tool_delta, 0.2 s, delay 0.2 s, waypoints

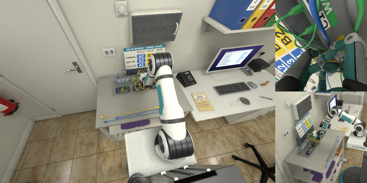R 57 773 808, -11 39 91, -98 11 -17, 14, tips 0 -2 144, 26 -9 108, 16 21 108, -4 16 146, 20 7 93. Base. Camera 1732, 0 81 59, 100 0 0

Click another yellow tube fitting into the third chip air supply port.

R511502504490499490499t500517486i500500500m500500501r505483491l499500501 B500500500
